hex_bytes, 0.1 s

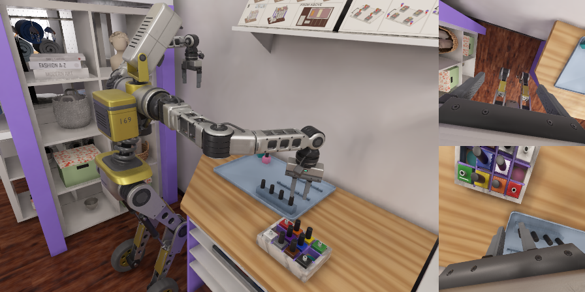R 294 506 708, 0 100 0, -94 0 33, 30. L -133 294 1365, 0 100 0, 69 0 -72, 110. Base. Camera 628, 2 43 90, 100 -5 0

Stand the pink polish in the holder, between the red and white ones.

6E985F811805808738BAA800800800800800800000800800800
